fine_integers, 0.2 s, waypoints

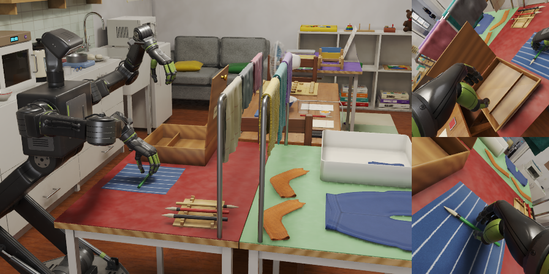R 379 -7 813, 0 1 -100, 99 10 0, 22, tips 15 28 124, 21 66 126, 4 65 125, -13 66 121, -27 68 109. L 337 333 1096, 1 1 -100, -94 34 0, 50, tips 15 -14 124, 21 -79 126, 4 -80 126, -12 -80 122, -28 -81 109. Base. Camera 1015 -1747 1527, -22 93 -30, 97 22 -1
37852,-654,81298,-20975,-23256,-91,2228,1482,2815,12421,2130,6554,12564,394,6532,12531,-1281,6620,12137,-2710,6783,10946,33698,33266,109604,-17946,25659,79,4996,1475,-1448,12404,2117,-7922,12559,375,-7967,12552,-1217,-7979,12167,-2789,-8146,10945,0,0,0

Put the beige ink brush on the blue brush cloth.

38173,-878,83316,-21871,-22416,-384,2252,1485,2794,12424,2130,6521,12545,396,6561,12513,-1279,6626,12134,-2710,6883,10947,33672,33278,109607,-17948,25660,83,5027,1483,-1455,12406,2120,-7917,12562,380,-7996,12547,-1214,-7983,12163,-2754,-8126,10895,3,1,-2
